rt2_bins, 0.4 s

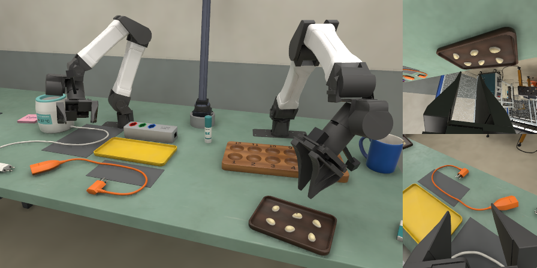R 300 -346 120, 74 39 -54, 54 -83 14, 75. L 520 308 72, 33 -59 -74, 88 47 2, 31. Camera 1087 152 457, -90 -13 -42, -14 99 -1

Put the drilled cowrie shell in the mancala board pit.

0 128 128 128 128 128 128 0 136 122 103 125 130 101 150
